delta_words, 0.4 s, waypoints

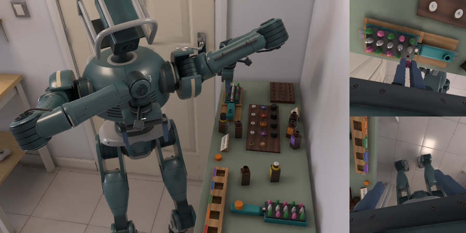R -141 710 799, 0 100 0, -97 0 -23, 110. L 174 867 1293, 0 100 2, -21 2 -98, 10. Base. Camera 952, -5 61 79, 100 7 0

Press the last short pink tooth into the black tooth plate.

R right 0 L down 7 tipaway 0 close 4 B500501500
